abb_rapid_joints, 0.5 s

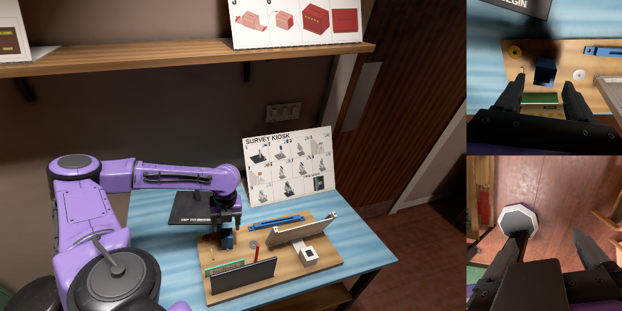R joints 85 94 124 123 -10 -151 96, 344 -395 393, 0 0 -100, 0 -100 0, 94. L joints 73 94 89 121 -72 -89 -72, 377 413 135, 0 0 -100, 81 -59 0, 62. Torso joints 824. Base. Head 49 37. Camera 107 66 755, 52 60 -60, 75 -66 0
T_ROB_R: MoveAbsJ [85.2,94.0,124.2,123.3,-9.6,-151.3,96.1], vmax, fine, tool0;
T_ROB_R: g_MoveTo 94.0;
T_ROB_L: MoveAbsJ [73.1,93.7,89.4,120.6,-72.1,-88.7,-72.3], vmax, fine, tool0;
T_ROB_L: g_MoveTo 62.0;
Set_torso [824.4];
Set_base [0.0,0.0,0.0];
Set_head [49.0,37.0];

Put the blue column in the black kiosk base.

T_ROB_R: MoveAbsJ [85.2,93.9,124.3,123.3,-9.6,-151.3,96.2], vmax, fine, tool0;
T_ROB_L: MoveAbsJ [72.5,93.3,88.3,120.1,-73.6,-86.8,-73.0], vmax, fine, tool0;
